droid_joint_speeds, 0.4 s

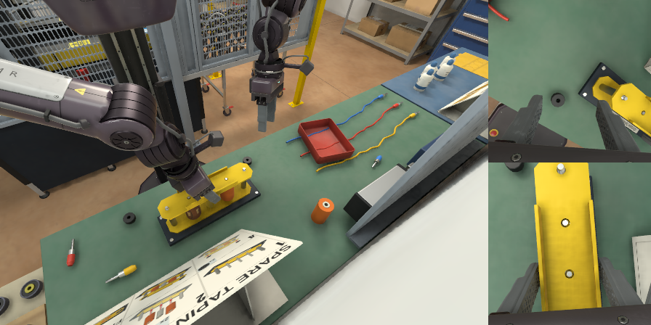R joints 82 24 -111 90 -47 0 -115, 461 4 99, 0 34 -94, 100 0 0, 62. L joints 99 66 -120 128 -56 -19 -2, 406 217 178, 25 -12 -96, 51 -83 24, 58. Torso joints 857. Base. Camera 760 -99 581, -52 36 -78, 54 84 3

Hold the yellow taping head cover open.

[0.00, 0.00, 0.00, 0.00, 0.00, 0.00, 0.00, 0.64, -0.01, -0.01, 0.00, 0.00, 0.00, -0.01, 0.01, 0.47, 0.000, 0.000, 0.000, 0.000]
